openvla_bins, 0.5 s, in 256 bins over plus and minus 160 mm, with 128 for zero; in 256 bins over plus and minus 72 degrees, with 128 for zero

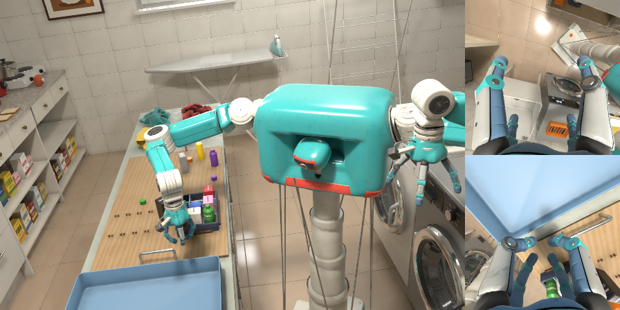R -166 268 1339, 10 88 47, -32 -41 85, 28, tips 0 -21 123, 20 0 123, 0 21 123, -20 0 123. L 445 68 973, 12 87 48, -89 -12 45, 126, tips 0 73 123, 73 0 123, 0 -73 123, -73 0 123. Base. Camera 996, -12 -87 -47

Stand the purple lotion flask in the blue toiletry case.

128 128 128 128 128 128 57 128 128 128 128 128 128 128 128 128 128 128 128 128 128 128 128 128 128 255 128 128 128 128 128 128 128 128 128 128 128 128 108 139 100
